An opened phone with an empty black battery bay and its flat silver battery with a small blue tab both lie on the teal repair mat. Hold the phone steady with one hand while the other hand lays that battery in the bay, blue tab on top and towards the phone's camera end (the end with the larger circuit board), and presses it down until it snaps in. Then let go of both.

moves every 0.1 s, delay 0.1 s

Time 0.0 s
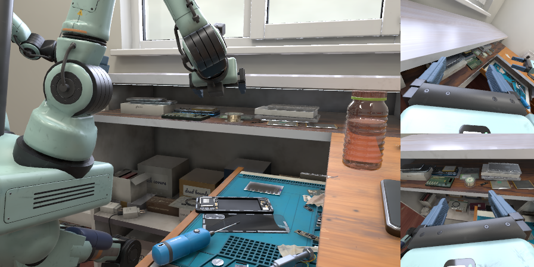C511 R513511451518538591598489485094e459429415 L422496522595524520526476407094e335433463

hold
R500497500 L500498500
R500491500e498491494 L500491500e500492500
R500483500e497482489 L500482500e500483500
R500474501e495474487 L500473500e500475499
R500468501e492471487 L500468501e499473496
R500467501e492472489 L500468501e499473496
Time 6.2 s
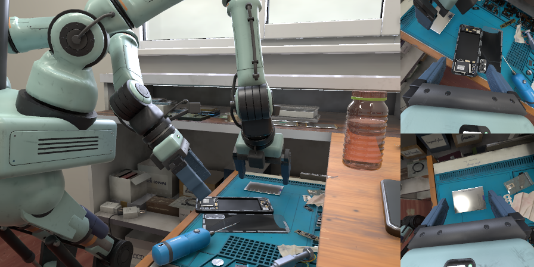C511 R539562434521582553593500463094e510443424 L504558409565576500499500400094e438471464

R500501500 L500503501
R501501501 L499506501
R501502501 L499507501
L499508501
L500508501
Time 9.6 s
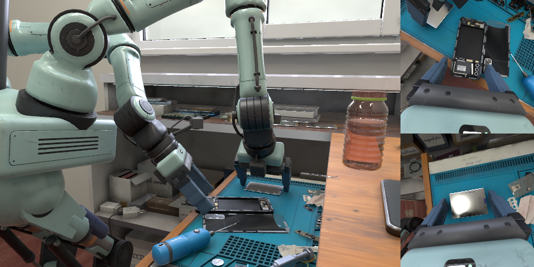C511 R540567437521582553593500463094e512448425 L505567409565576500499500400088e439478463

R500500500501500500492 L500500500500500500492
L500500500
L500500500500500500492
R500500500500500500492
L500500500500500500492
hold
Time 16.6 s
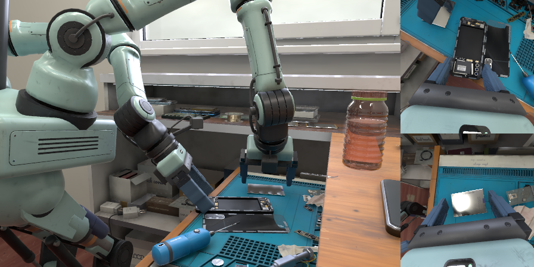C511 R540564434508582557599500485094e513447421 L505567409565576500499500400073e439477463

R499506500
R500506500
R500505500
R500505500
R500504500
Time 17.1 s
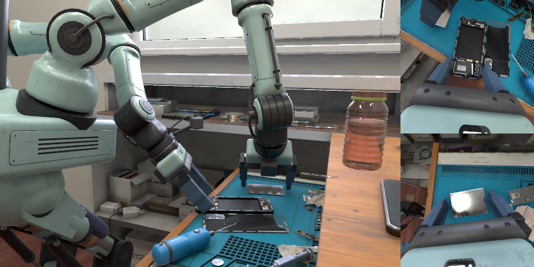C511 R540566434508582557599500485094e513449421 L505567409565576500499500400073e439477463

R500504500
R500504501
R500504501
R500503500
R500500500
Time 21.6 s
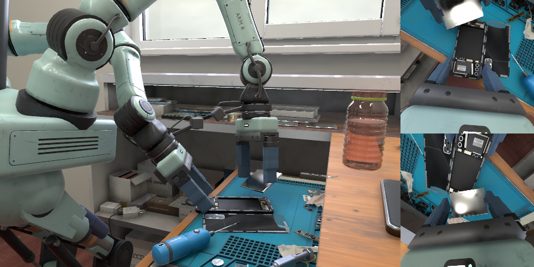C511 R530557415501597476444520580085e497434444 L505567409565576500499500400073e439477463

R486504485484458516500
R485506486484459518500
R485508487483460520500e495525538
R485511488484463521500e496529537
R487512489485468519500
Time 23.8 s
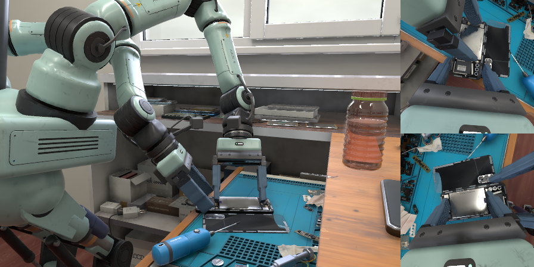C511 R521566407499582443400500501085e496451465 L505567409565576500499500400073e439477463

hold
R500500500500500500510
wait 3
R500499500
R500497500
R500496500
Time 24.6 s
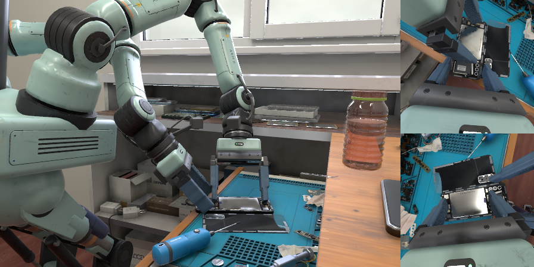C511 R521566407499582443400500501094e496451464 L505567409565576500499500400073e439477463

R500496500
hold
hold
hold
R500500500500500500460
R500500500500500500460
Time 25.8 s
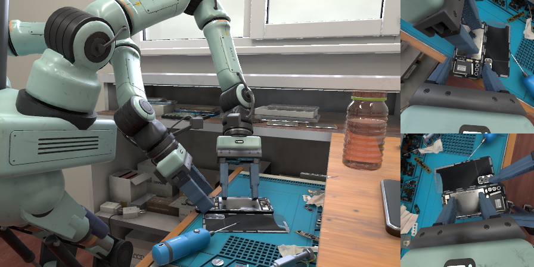C511 R521564407499582443400500501044e495450464 L505567409565576500499500400073e439477463

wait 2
R500501500
R500503500
R500505500
R500506500
R500505500
R500505500
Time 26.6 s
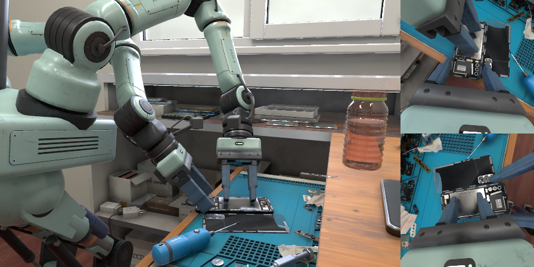C511 R521566407499582443400500501044e496451465 L505567409565576500499500400073e439477463

R500507500500500500500
R500508500
hold
hold
hold
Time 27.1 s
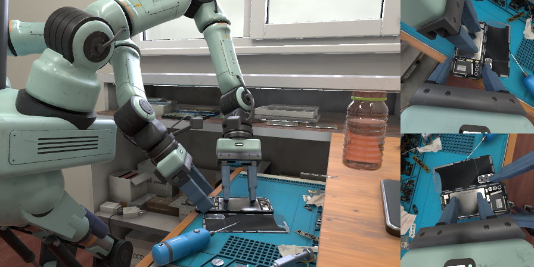C511 R521566407499582442400500501044e496452465 L505567409565576500499500400073e439478463

R500502500 L500500500500500500521
R500497500501500500503
R501490501
R502483504500500500518 L500499500
R506472509 L499496500
R510463516500500500520 L497492500
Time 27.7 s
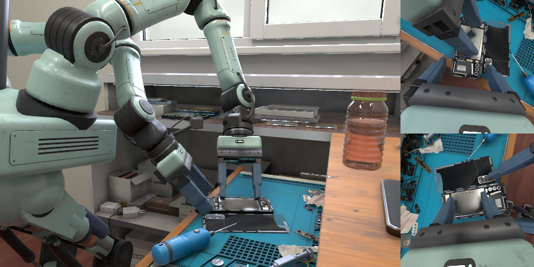C511 R522563408499582443400500501065e494447464 L505566409565576500499500400094e439477463

R513455521 L496483503
R514453523500500500509 L495475507
R512459520 L496470515e493480520
R510468516 L498469521e491480525
R506481510 L499474522
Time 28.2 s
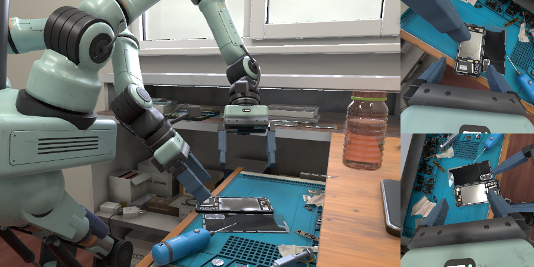C511 R527545416499582443400500501094e487434459 L503558412565576500499500400094e437470469

L500480519
L500489512
hold
hold
hold
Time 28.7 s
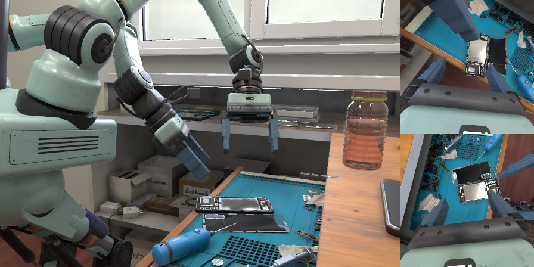C511 R528542418499582443400500501094e486432458 L503552418565576500499500400094e435466474

hold
hold
hold
hold
hold
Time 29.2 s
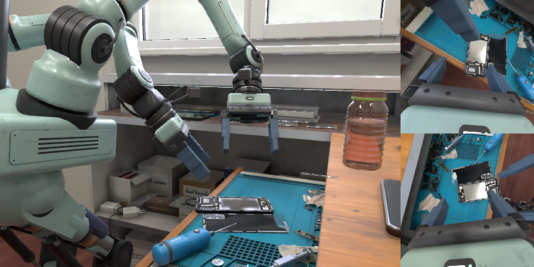C511 R528542418499582443400500501094e486432458 L503552418565576500499500400094e435466474

hold
hold
hold
hold
hold
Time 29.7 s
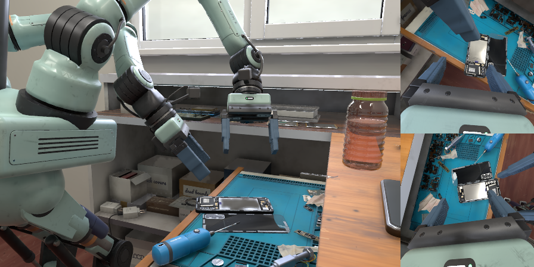C511 R528542418499582443400500501094e486432458 L503552418565576500499500400094e435466474

done
